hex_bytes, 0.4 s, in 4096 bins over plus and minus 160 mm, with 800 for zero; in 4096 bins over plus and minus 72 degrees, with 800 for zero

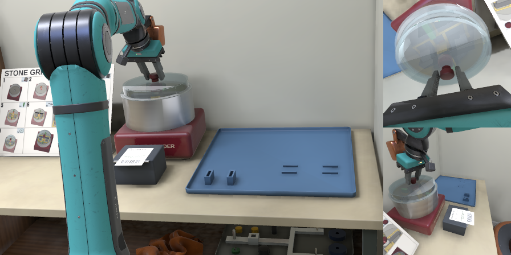R -154 372 1535, 19 89 41, -91 0 42, 39. Camera 1369, -4 34 94, 99 11 0

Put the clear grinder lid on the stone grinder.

7638016A2800800800A58
